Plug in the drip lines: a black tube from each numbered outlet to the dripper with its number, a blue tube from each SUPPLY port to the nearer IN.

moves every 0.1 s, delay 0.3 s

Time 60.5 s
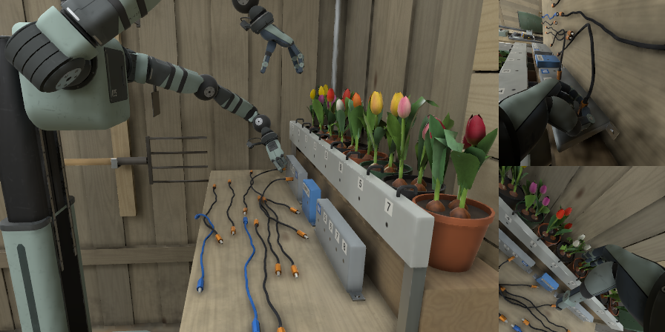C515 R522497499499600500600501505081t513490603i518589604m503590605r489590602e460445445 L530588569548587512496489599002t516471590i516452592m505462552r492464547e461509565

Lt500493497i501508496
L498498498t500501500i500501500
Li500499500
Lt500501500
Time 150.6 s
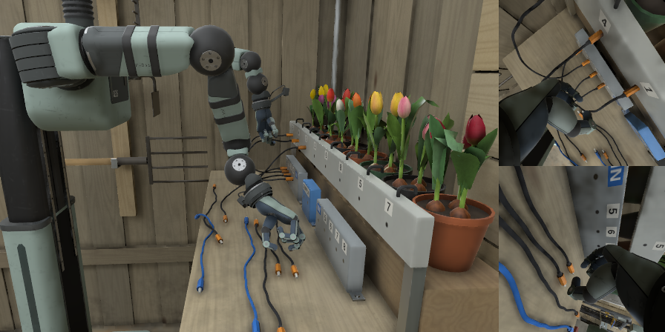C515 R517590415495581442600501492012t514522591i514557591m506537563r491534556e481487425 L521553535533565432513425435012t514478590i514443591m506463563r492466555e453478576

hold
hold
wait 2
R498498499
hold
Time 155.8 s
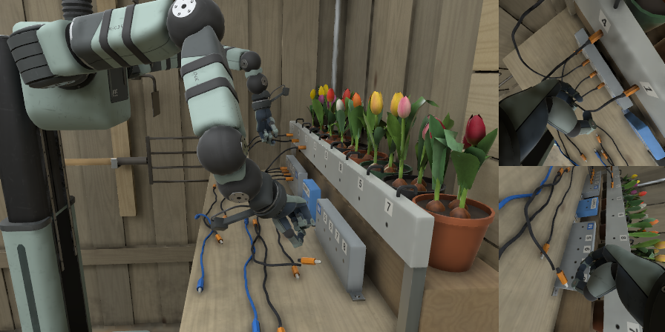C515 R525575398550586491535489593000t515534588i517542589m506538551r491537546e478480400 L521553534533565432513425435012t514478590i514443591m506463563r492466555e453478576

R513502500502483501500t500503502i499500502e490535476
R511501500501487501500t500504501e490536482
R506499499500493500500t501504498i501496498m500500499r500500499e493524490
Rt501503498i501496498m500500497r500500497 L499499500500500500500
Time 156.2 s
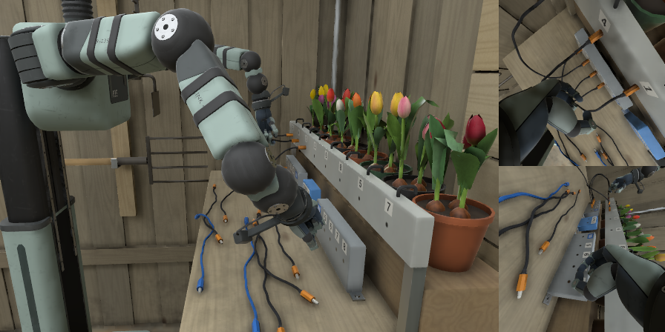C515 R531576398549587508508487599000t514533590i516543591m506537558r491534552e474488388 L521553534533565432513425435012t514478590i514443591m506463563r492466555e453478576

hold
R498499502m500500497r500500498
R498499501500501500500t501502499i500498499
R498500502500504500500t500497499i499504499m500500501r501500500
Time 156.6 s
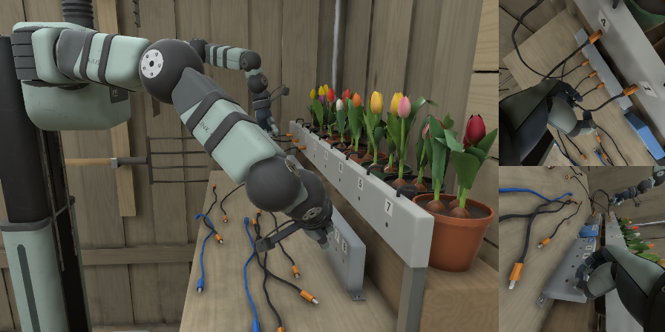C515 R534576397547587514496486599000t514534591i516543592m505537560r491534554e471497383 L521553534533565432513425435012t514478590i514443591m506463563r492466555e453478576

R497500504499508499500t500490501i499511500r500500502
R495500505499513499500t500488501i498513500m500501503r500500503
R494501505498516499500m500500502
R494502505498518499500t500495499i499505500m500500502
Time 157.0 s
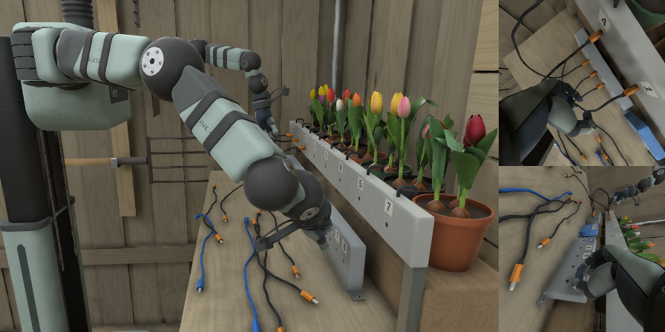C515 R534576397547587513498486599000t514534591i516544591m505537558r491534552e472496384 L521553534533566432514425435012t514478590i514443591m506463563r492466555e453478576

R494502506498519499500
R494502506497519499500t500500499m500500501e503480513
R494502505497519499500
R494502505498519499500
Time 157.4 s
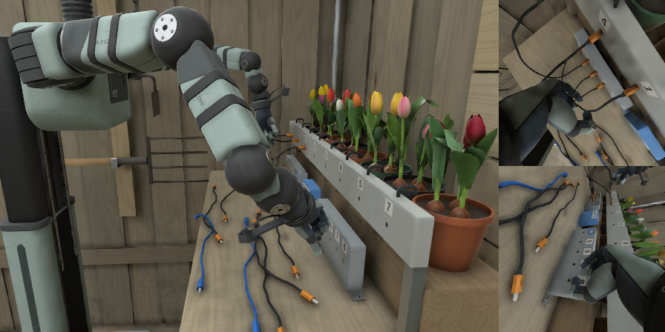C515 R532577399550587501520488597012t514522591i514556592m505537561r491534555e475485390 L521553534533565432513425435012t514478590i514443591m506463563r492466555e453478576

R494503506498519500500
R495503506498519500500
R495502506498519500500
R495503506497520500500
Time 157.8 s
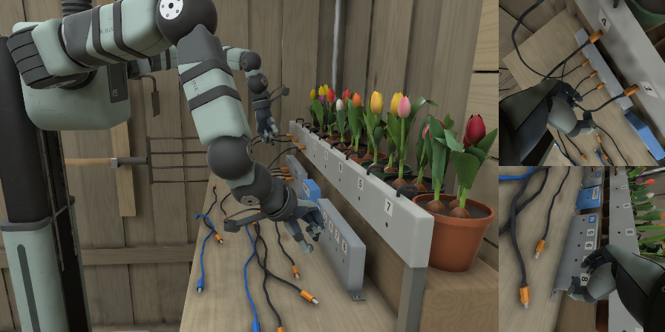C515 R530578401549585483547491588012t514522590i514557592m505537562r491534555e476477395 L521553534533565432513425435012t514478590i514443591m506463563r492466555e453478576

R495503506497520500500
R495503506498519500500
R495503506498519501500
R495504505497519501500
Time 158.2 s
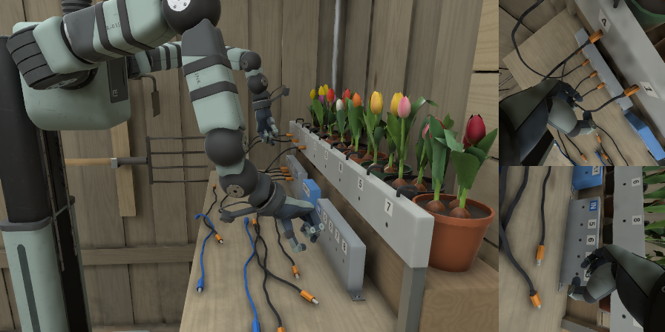C515 R528580403540584465573494568012t514522590i514557592m505537562r491534555e477471404 L521553534533565432513425435012t514478590i514443591m506463563r492466555e453478576

R496504504497519501500
R497503504497519501500
R497503503497520501500
R497503503497520501500
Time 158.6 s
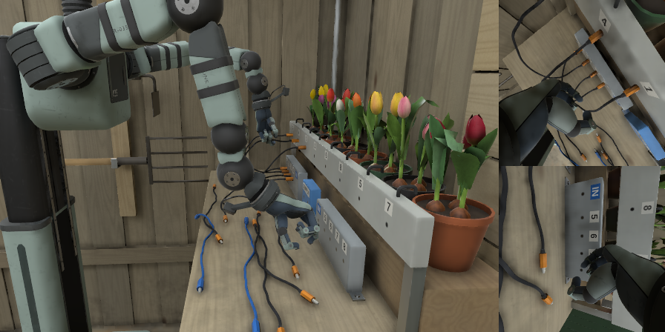C515 R526582405530584454587496549012t514522590i514557592m505537562r491534555e477471407 L521553534533565432513425435012t514478590i514443591m506463563r492466555e453478576

R497504504498519501500
R497507507498517501500
R496511509498513501500
R496514512
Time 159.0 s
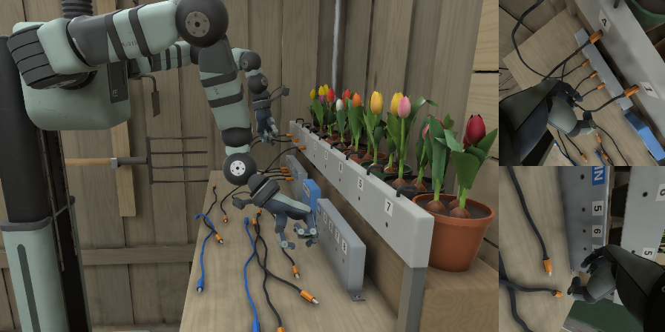C515 R525583407514582445597498522012t514522590i514557592m505537562r491534555e479476412 L521553534533565432513425435012t514478590i514443591m506463563r492466555e453478576

R497514511
R498509507500500500500
hold
hold
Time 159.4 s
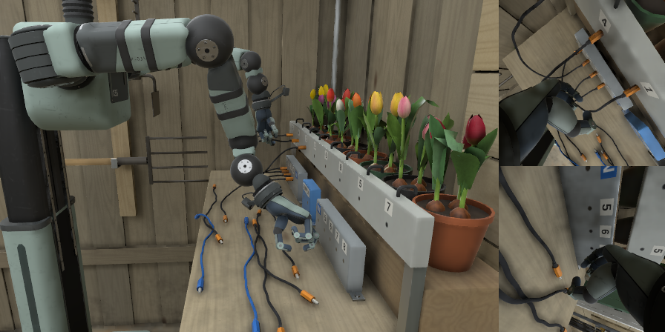C515 R523588411502581441600500504012t514522590i514557592m505537562r491534555e481485419 L521553535533565432514425435012t514478590i514443591m506463563r492466555e453478576

hold
hold
R500506495500499500500
R500512491
R499514490500499500500
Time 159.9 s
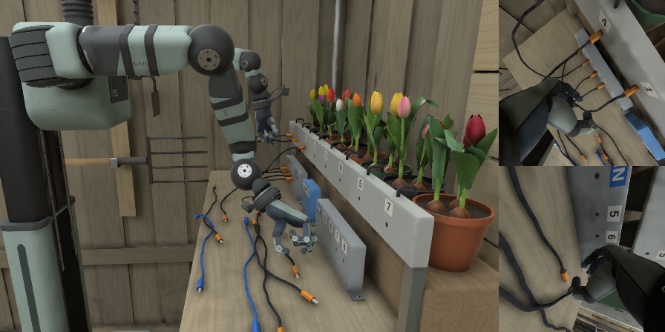C515 R523590413502581441600500504012t514522590i514557592m505537562r491534555e481487421 L521553534533565432513425435012t514478590i514443591m506463563r492466555e453478576

R499512493500499500500
R499511496
R499509499t500501500i500498500
R499507500t500505500i500495500
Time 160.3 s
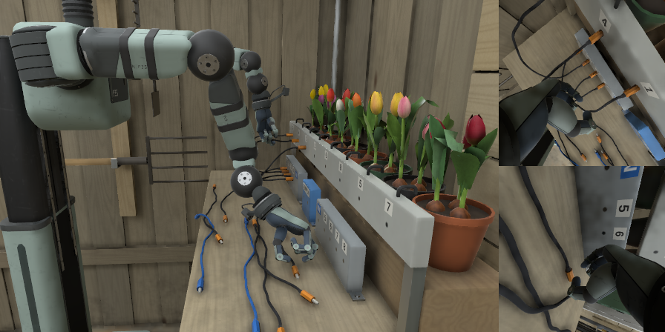C515 R523594411503581441600500505012t514522590i514557592m505537562r491534555e481490420 L521553535533565432513425435012t514478590i514443591m506463563r492466555e453478576

R500504499
R499502499i501495500
Ri501495500
hold
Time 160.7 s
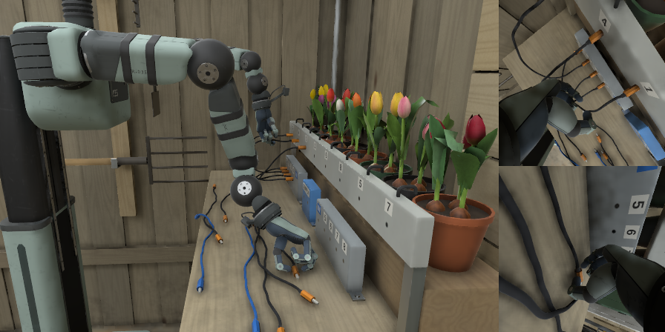C515 R523598410503581441600500506010t514524590i514555592m505537562r491534555e481494420 L521553534533565432513425435012t514478590i514443591m506463563r492466555e453478576

Rt500501500i500495500
Rt500499499i500498499
Rt501504497i501495497m500500499r500500499
Rt502508496i502492495m500500497r500500497
